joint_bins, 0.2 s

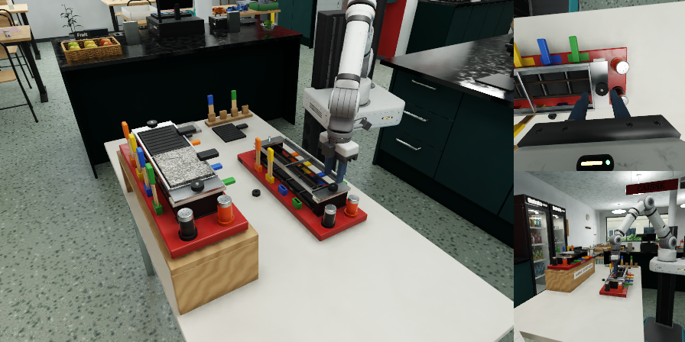R joints 33 36 104 1 39 42, 506 -290 156, 0 0 -100, 97 25 0, 40. Torso joints 611. Base. Camera 1233 -729 719, -80 22 -56, 27 96 0

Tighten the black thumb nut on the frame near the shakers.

128 130 127 128 127 128 92 128 128 128 128
